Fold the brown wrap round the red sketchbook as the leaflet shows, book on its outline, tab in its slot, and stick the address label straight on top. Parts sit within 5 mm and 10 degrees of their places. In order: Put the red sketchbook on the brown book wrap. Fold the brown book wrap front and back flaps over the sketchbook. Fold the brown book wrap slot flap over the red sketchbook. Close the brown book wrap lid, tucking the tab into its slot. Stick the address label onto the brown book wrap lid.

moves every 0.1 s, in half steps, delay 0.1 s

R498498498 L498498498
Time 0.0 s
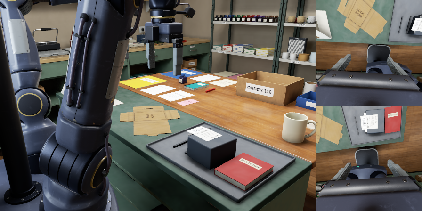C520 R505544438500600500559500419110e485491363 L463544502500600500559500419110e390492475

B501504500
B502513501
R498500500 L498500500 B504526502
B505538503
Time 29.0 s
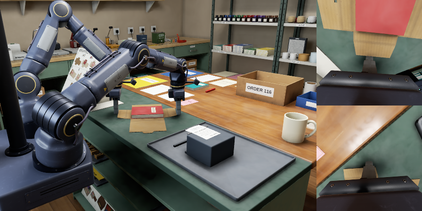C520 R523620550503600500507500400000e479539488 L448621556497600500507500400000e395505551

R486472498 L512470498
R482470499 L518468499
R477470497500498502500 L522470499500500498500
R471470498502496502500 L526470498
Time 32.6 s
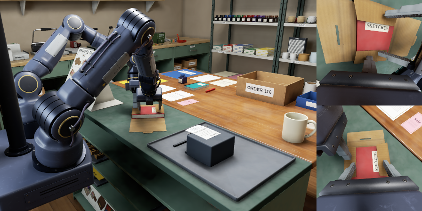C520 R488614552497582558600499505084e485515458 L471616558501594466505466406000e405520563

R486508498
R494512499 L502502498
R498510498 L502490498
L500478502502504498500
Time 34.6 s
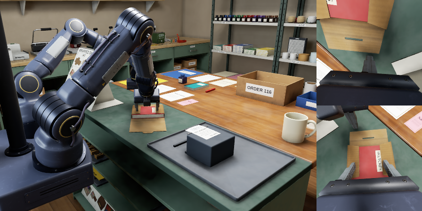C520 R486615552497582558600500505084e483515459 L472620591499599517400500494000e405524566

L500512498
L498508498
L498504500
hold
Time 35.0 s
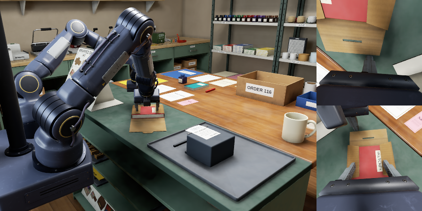C520 R486615552497581558600500505084e483515459 L472622591499599517400500494000e406526566

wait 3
L503502493
L506502489500502500500
L506502485
L504502485
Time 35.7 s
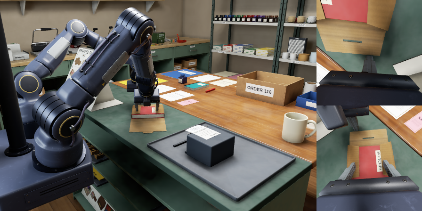C520 R486615552497582558600500505084e484515459 L473622591499598517400499495000e406526566

L502498490
L500494490
L500492490
L501492492498500498500
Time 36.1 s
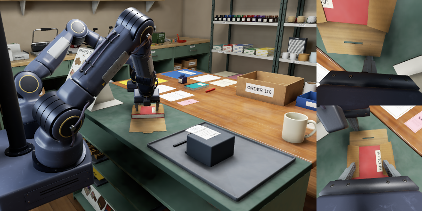C520 R486615552497582558600500505084e483515459 L473622590499598518400499495000e407525566

L501496496492500499500
L500500502486500498500
L500506502484500498500
L498508502484500498500
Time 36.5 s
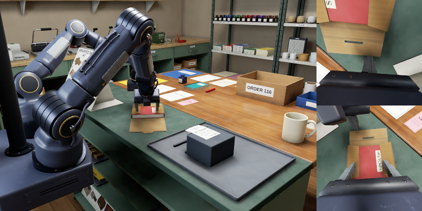C520 R486615552497582558600500505084e484515459 L473621590499599513400500495000e406526567

L501506494486500500500
L499502490
L499496490498500500500
L499490490
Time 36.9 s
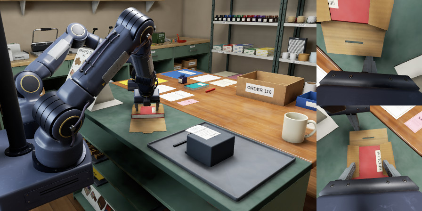C520 R486615552497582558600500505084e484515459 L473622590500600504400500495000e405529570

L500484490496500499500
L500478490494500499500
L500474488494500501500
L500472484494500501500e492498503
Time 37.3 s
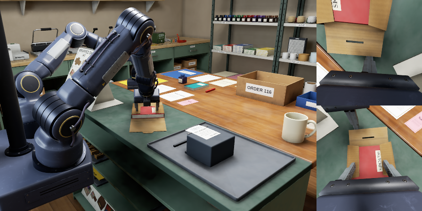C520 R486615552497582558600500506084e484515459 L473620590500600502400500495000e404528570

L501470480488500500500
L500470476484500498500
L502472471482502499500
L501472465480500499500
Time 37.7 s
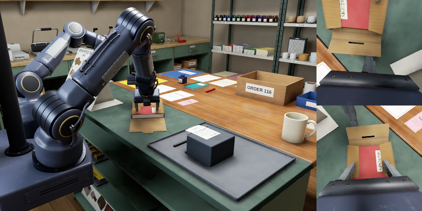C520 R486615552497582558600500506084e484515459 L473614587500600495400500495000e402528570

L500474460484500498500
L499476456488500500500
L501486453
L501498453
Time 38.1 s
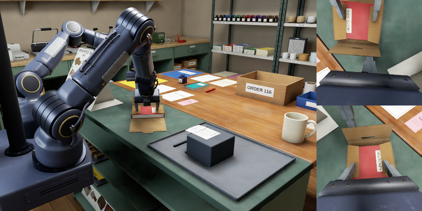C520 R486615552497582558600500506084e484515459 L474608579501599483400500495000e400527570

L502510459
L501518465
L500522474
L499524478
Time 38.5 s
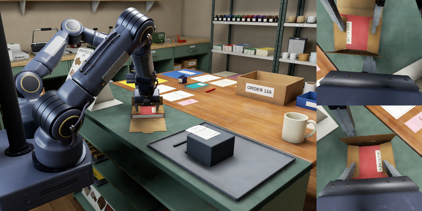C520 R486615552497582558600500506084e484515459 L474610571501598483400500495000e401525569

L501524480
L500522486
L500506500504500499500
L498490512508500499500
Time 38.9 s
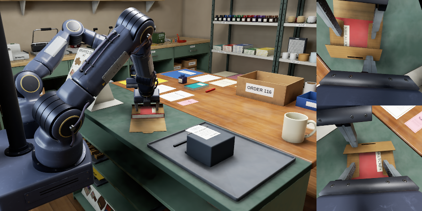C520 R486615552497582558600500506084e484515459 L474614567501598483400500495000e402526569

L498486527512500500500
L497494533512500502500
L497506533512500500500
L498516527510500500500
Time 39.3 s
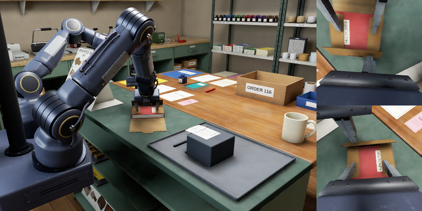C520 R486615552497582558600500506084e484515459 L474613572500599490400500495000e402524568

L498520512
L500520498
L500514484498500498500
L501504478494500499500
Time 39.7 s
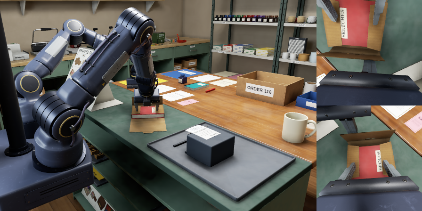C520 R486615552497582558600500506084e484515459 L474617575500600494400500495000e403525568

L499492480492500499500
L500486488
L500486490
L500490488498500500500
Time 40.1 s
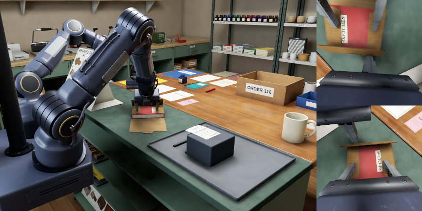C520 R486615552497582558600500506084e484515459 L474616572501600490400500495000e403525568

L498496488
L499502490
L499506492
L499508492
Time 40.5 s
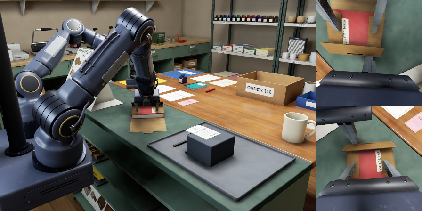C520 R486615552497582558600500506084e484515459 L474615571501599490400500495000e403525568

L499512494
L499512494
L499512496
hold
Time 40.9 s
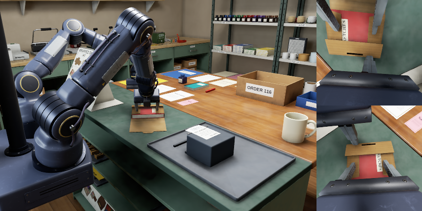C520 R486615552497582558600500506084e484515459 L474616570501599490400500495000e403525568

hold
hold
hold
R499496494498502500460
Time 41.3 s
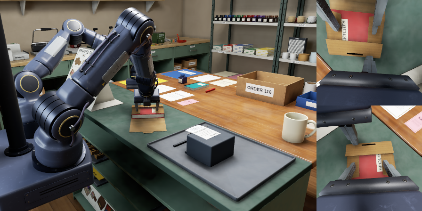C520 R486615552497582558600500506084e484515459 L474616570500599489400500495000e403525568

R501486480494502501460
R503478437478500499460
R504478394459500496500
R505488372447500496500
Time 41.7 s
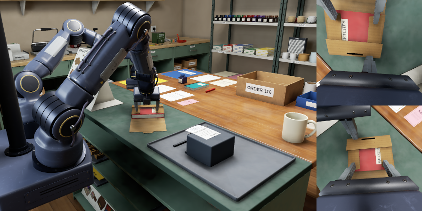C520 R486612543497588548600500505080e482511456 L474616570500599489400500495000e403525568

R507500370443500498460
R508508367443500498460
R506514368443502496460
R507522382449502498470
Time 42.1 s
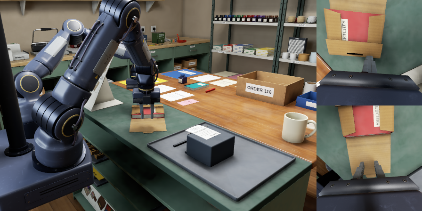C520 R488612515499599510600500505022e474504451 L474616570500599489400500495000e403525568

R506526402457500498500
R504528433467500499500
R500526462478500499500
R502522484488500500500
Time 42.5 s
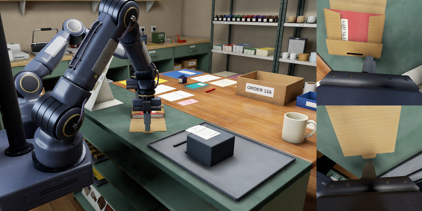C520 R489618498501598483600500504000e473504454 L474616570500599489400500495000e403525568

R499520494
R500514498
R500510498
hold
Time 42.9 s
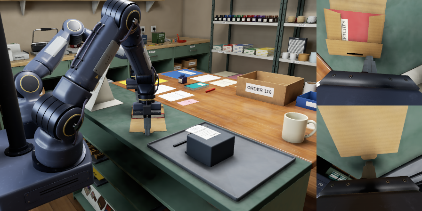C520 R489622496501598479600500504000e474506458 L474616570500599489400500495000e403525568

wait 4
R499506506
R500506514
R499504520
R499504518
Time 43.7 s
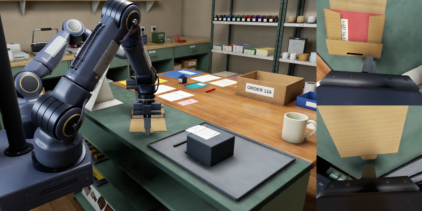C520 R489622497501598478600500504000e474507459 L474616570500599490400500495000e403525568

R498500512
R499496508
R499492508
R499490506
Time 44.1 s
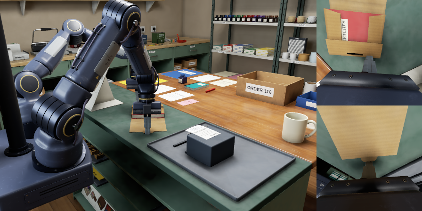C520 R489621498501597478600500504000e474507460 L474616570500599489400500495000e403525568

R498494500508500499500
R497498494512500500500
R497506494512500500500
R499510496510500500500
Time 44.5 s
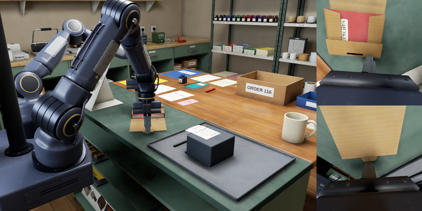C520 R489621498501598482600500504000e474506457 L474616570500599489400500495000e403525568

R501508504
R500502510
R500496512
R500492510
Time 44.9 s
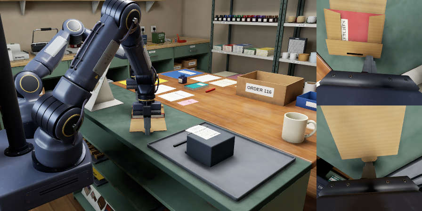C520 R489622498500599485600500504000e475506456 L474616570501599489400500495000e403525568

R498488512
R496486517
R497490521
R497496523
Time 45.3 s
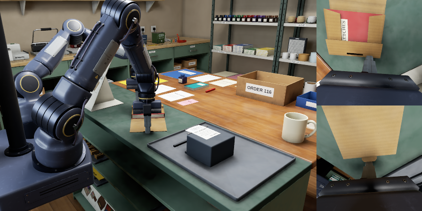C520 R489620499500599485600500504000e474505456 L474616570500599490400500495000e403525568

R499502518
R498504512
R500508510
R499512508
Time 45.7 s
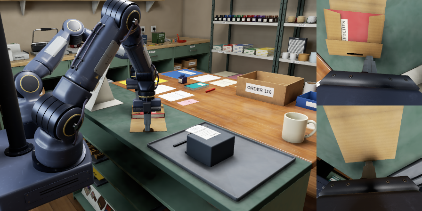C520 R488620503500599485600500504000e474506458 L474616570500599489400500495000e403525568

hold
hold
R499498496504500499500
R501494492506500499500
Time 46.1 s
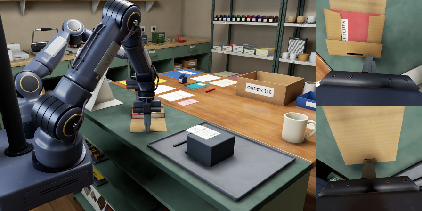C520 R488621504501599486600500504000e474507459 L474616570501599489400500495000e403525568

R500496484508500501500
R501500482512500500500
R500508486512500500500
R499512492510500500500
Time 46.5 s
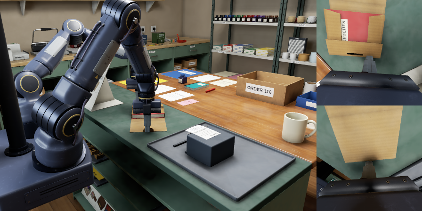C520 R488621502500600492600500504000e475505455 L474616570500599489400500495000e403525568

R498510502
R500502510
R500498512502500500500
R499490506506500499500
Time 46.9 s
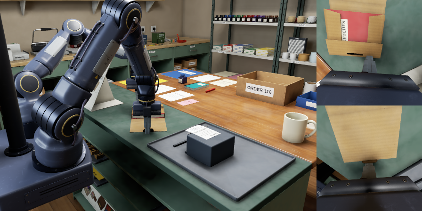C520 R488622502500600496600500504000e475505453 L474616570501599489400500495000e403525568

R499480506512500500500
R499472506518498501500
R498464510526498500500
R498458514533500501500
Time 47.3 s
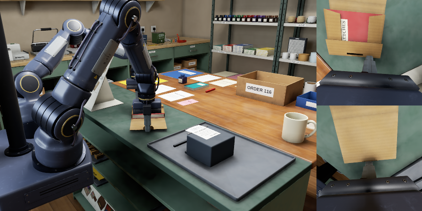C520 R489619502500600503600500504000e475503449 L474616570500599489400500495000e403525568

R497452523537500503500
R497446531539500502500
R497442547540500500500
R497442563538500500500
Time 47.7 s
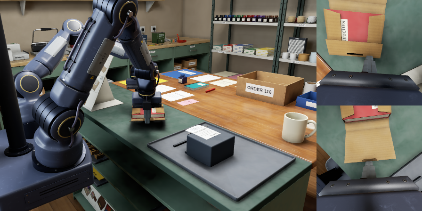C520 R488609505498596527600501504000e474499435 L474616570500599490400500495000e403525568

R496452581533500501500
R494466598524500500500
R492486608
R493506604502500502500
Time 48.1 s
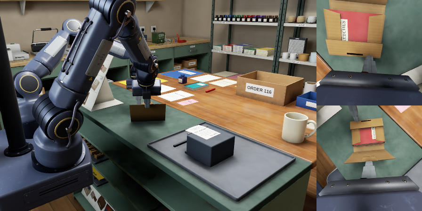C520 R488597520499587549600499504000e474499431 L474616570501600490400500495000e403525568

R494520568498500502500
R497526523
hold
R498496498
